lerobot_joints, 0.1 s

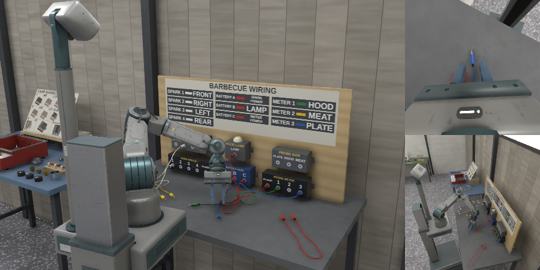R joints -38 74 -75 117 52 67 91, 395 -159 63, -43 -19 -88, -41 91 0, 32. Torso joints 551. Camera -1039 -737 773, 88 40 -27, 41 -91 -2
{"j1.pos": -37.5, "j2.pos": 73.9, "j3.pos": -74.9, "j4.pos": 117.0, "j5.pos": 51.6, "j6.pos": 67.3, "j7.pos": 91.5, "grip.pos": 29, "t1.pos": 550.9}

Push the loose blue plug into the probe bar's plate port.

{"j1.pos": -37.2, "j2.pos": 74.3, "j3.pos": -74.1, "j4.pos": 117.3, "j5.pos": 52.3, "j6.pos": 66.4, "j7.pos": 91.2, "grip.pos": 29, "t1.pos": 550.9}
